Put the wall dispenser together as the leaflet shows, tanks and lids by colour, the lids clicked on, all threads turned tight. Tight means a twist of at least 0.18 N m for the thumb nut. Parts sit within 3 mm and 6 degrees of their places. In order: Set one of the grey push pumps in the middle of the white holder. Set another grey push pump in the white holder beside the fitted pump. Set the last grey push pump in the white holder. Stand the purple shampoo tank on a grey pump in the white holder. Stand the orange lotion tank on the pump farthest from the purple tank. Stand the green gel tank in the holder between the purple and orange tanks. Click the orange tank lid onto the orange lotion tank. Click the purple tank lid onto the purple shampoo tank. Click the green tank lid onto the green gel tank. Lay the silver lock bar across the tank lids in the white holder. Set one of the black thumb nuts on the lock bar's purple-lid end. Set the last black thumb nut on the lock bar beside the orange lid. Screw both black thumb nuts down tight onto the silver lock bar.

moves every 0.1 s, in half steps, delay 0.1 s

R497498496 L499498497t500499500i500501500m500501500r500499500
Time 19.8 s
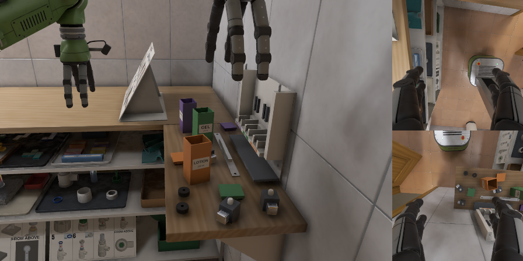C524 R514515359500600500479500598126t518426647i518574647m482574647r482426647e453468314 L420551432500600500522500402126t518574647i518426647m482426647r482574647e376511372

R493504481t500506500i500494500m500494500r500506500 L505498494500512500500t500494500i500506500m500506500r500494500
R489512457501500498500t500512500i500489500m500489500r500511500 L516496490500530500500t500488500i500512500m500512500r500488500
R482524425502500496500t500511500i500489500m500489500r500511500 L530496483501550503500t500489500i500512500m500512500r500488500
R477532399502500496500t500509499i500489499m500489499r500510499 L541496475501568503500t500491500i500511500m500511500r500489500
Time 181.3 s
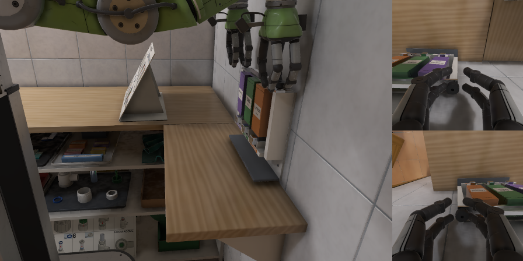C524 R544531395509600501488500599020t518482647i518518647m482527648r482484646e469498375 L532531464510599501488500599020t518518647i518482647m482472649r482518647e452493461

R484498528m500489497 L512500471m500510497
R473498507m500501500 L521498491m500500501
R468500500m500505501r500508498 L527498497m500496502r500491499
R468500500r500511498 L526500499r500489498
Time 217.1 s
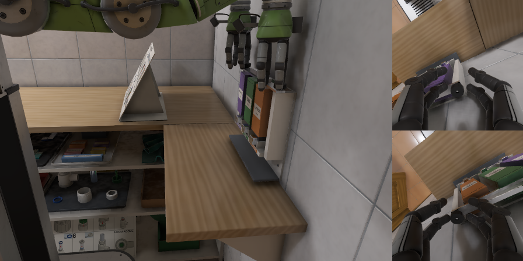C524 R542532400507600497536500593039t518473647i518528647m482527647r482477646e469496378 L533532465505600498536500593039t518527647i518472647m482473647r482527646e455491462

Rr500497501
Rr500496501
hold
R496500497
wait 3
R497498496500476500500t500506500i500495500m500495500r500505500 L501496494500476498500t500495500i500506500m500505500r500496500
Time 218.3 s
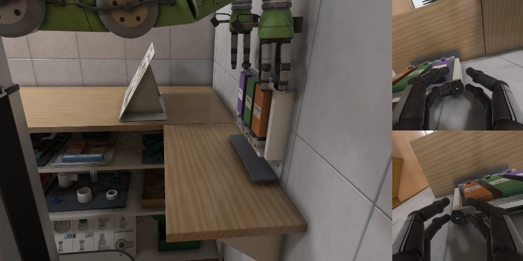C524 R542532398507600500502500600028t518479647i518523647m482522647r482478647e467495376 L534532463506600500503500600028t518522647i518478647m482478647r482523646e455488460

R499498490500442500500t500509497i500488496m500488496r500512496 L497500490500442500500t500493497i500512496m500511496r500490497
R499498490500440500500t500509497i500487496m500487496r500512496 L499498490500440500500t500499500i500502500m500502500r500499500
R501498490500440500500i500492498m500490498r500510498 L501498490500440500500t500497500i500505499m500506499r500494499
R501498492500442500500t500493502i500507503m500501501r500500501 L503498490500440498500t500495499i500507498m500511497r500489497
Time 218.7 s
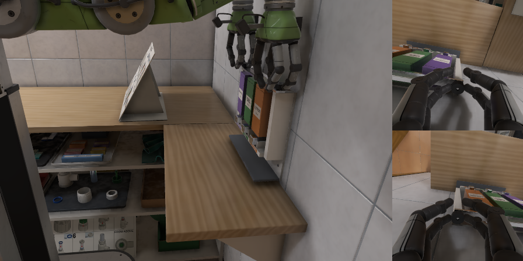C524 R542532396507600503465500594011t518487644i518513644m482519645r482481645e467494375 L534532461506600503465500594015t518517645i518486644m482481646r482520646e455486459

R501498492500446500500 L503498492500446500500t500502501i500496501m500499501r500499501
R499498494500464498500i500508503m500501501r500500501 L501498494500466500500
hold
Li500496501m500499500
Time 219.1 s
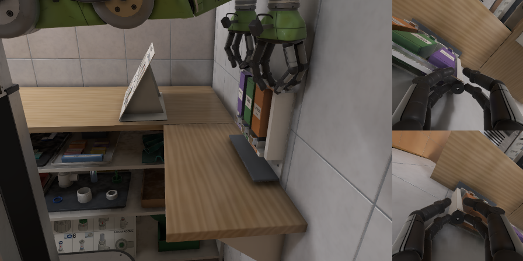C524 R543532394505600505434500575022t518481646i518519646m482521647r482479647e467492373 L535532459505600505434499575018t518518646i518484645m482480647r482521647e456483458

hold
Lm500500499r500498499
Lr500498499
Rt500501500i500497500m500496499r500505499 Lt500498500i500503500m500504499r500495499
Rt500505499i500492498m500491497r500510497 Lt500494498i500508498m500509498r500490497
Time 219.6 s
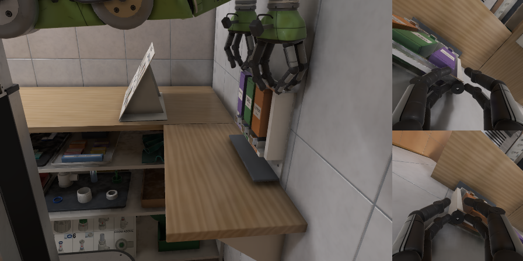C524 R543532394506600505433500574023t518480646i518519647m482521647r482479647e467492373 L535532459505600505434500575023t518520647i518481646m482480646r482521647e456483458

Rt500508497i500488495m500486495r500514495 Lt500491497i500512496m500514496r500486495
Rt500500501i500501500m500499500r500502499 Lt500501500i500499500m500501500r500498499
Rm500499500 Li500495502r500498500
Rt500496502 Lt500505502
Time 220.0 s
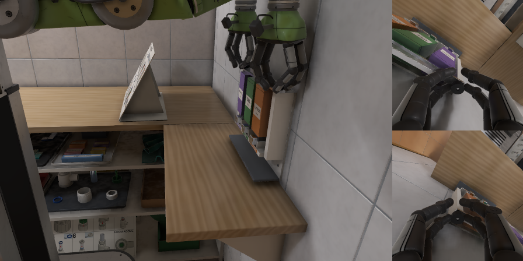C524 R543532394506600505433500574013t518484646i518513645m482519647r482480647e467492373 L535532459505600505434500575012t518515645i518487645m482481647r482520647e456484458

Rr500503499
Rt500503499i500497500m500495499r500505499 Lt500499500i500502500m500503500r500496499
Rt500507498i500492498m500490497r500510497 Lt500495498i500508497m500508497r500491497
Rt500509497i500489496m500487496r500513496 Lt500492497i500513495m500513495r500486495
Rt500499501i500502501m500497500r500504500 Lt500493497i500512495m500514495r500485495
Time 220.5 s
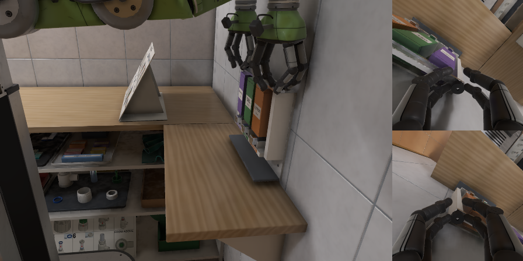C524 R543532394506600505433500574014t518485646i518515646m482519647r482480647e467492373 L535532459505600505434500575016t518517646i518485646m482481647r482520647e456483458

Lt500496499i500506498m500512496r500487496
Rr500505500 Lt500499500i500501500m500511496r500488496
Rm500496499r500506499 Lt500506503i500488505m500502501r500497500
Rt500501500i500499500m500495499 Lt500505502i500494503m500502499r500497499
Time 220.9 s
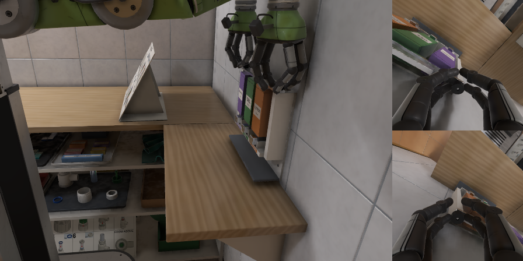C524 R543532394506600505433500574015t518484647i518515647m482520648r482480648e467492373 L535532459505600505434500575000t518510644i518495642m482482646r482520647e456484458

Ri500499500m500494499r500507498 Lt500500501i500500501m500507498r500492498
Rm500493499r500508498 Lt500494498i500510496m500513495r500486495
Rm500492498r500509498 Lt500492497i500512495m500515494r500484494
Rr500510497 Lt500496498i500507497m500513495r500486495
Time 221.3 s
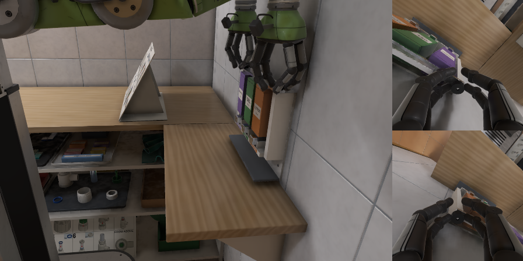C524 R543532394506600505433500574014t518485647i518515647m482519648r482480648e467492373 L535532459505600505434500575004t518512645i518492644m482481646r482520647e456483458

Rm500491497 Lt500506502i500489504m500504500r500495500
Rm500490497r500511497 Lt500506503r500494500
Rr500512496 Lm500505500r500493499
Rm500489496r500513496 Lm500506500r500491499
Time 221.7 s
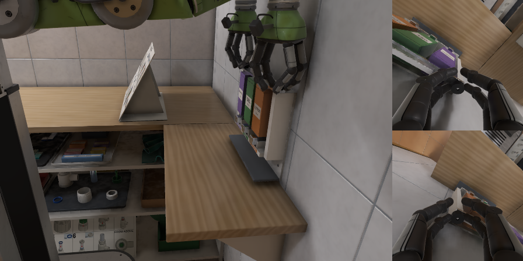C524 R543532394506600505433500574014t518485647i518515647m482519648r482480648e467492373 L535532459505600505434500575008t518513646i518489645m482481647r482520648e456483458

Rm500488496r500514495 Lm500507499r500491498
Lm500508499r500490498
Rm500487496r500515495 Lm500508498r500489497
Rm500487495r500516494 Lm500509497r500488496
Rm500486495 Lm500510497
Rm500485495r500517494 Lr500487495
Rr500518494 Lm500511496r500486495
Rm500484494r500518493 Lr500485495
Rr500519493 Lm500512496r500485495
Rm500483494r500520493 Lm500512495r500484494
Rm500482493r500520492 Lm500513495r500483494
Rr500521492
Rm500481493r500522492 Lm500514495r500482493
Rr500522491 Lm500515495r500481493
Rm500480492r500523491
Lm500516494r500480492
Rm500479492r500524490
Rm500479491r500525490 Lm500517493r500479491
Rm500478491r500525489 Lr500478491
Rr500526489 Lm500518493
Rm500477491 Lr500477491
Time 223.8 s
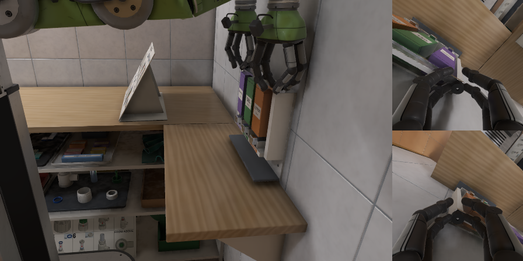C524 R543532394506600505433500575014t518485647i518515647m482518647r482482647e467492373 L535532459505600505434500575014t518515647i518485646m482482647r482518647e456483458

Rm500477490r500527488 Lm500519493r500477490
Rm500476490 Lm500520493r500476490
Rr500528488 Lm500520492
Rm500475489r500528487 Lm500521492r500475489
Rr500529487
Rm500474489 Lm500522491r500474488
Rm500474488r500530486
Rm500473488 Lm500523491r500473488
Rr500531486
Rm500472487r500531485 Lm500524490r500472487
Rr500532485
Rm500471487r500532484 Lm500525490r500471487
Rr500533484 Lr500471486
Rm500470486 Lm500526489r500470486
Rr500534483
Rm500469486 Lm500527489r500469485
Rm500469485
Rr500535482 Lm500528488r500468485
Rm500468485 Lr500468484
Rm500468484r500536481 Lm500529488r500467484
Rm500467484 Lm500529487
Lr500466483
Rm500466483r500537480 Lm500530486
Lr500465483
Lr500465482
Rm500465483 Lm500531485r500464482
Rm500465482r500537479
Lm500532485r500464481
Rm500464481r500538479 Lm500532484r500463481
hold
Lm500533483
Lr500463480
Rm500463480
Lm500534483
Lm500534482
hold
Lm500535482
Lm500535481
hold
Lm500536481r500462479
R497498504500512500500m500463479 L498498502500512500500
R495498507500536500500 L495498505500536500500m500536480
R492498511500568500500 L492498511498568500500
R492498515500596500500 L494498517498596500500m500536480
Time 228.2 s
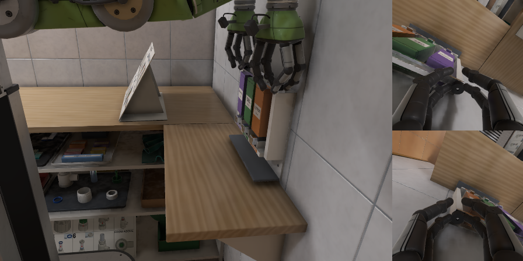C524 R542532395507600504448500585014t518485647i518515647m482518647r482482647e467493374 L534532460505600504448500585014t518515647i518485646m482483647r482518647e455484458

R495500520500612500500 L497498522500614498500m500536480
R503498521500618500500 L503500523500620498500
R512498516500596500500e514496516 L510500517500596500500e515520512
R517498506500548498500e507492507 L515498506500548500500e511510506
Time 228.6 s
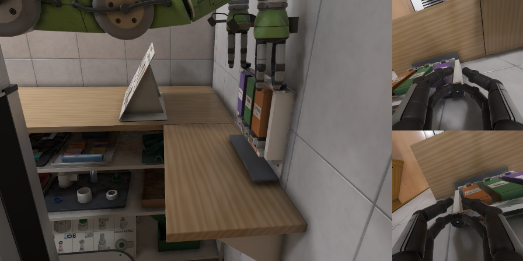C524 R539532400506600498530500595014t518485647i518515647m482512645r482486646e468496378 L531532465506600498530500595014t518515647i518485646m482487646r482513646e455490462

R521498495500514498500m500469482e504494501 Le506502501
Rm500473483e504496499 L519496490500502498500m500531482r500470482
Rm500475485r500532482 Lr500471482
Rm500476486 Lm500530483r500471483
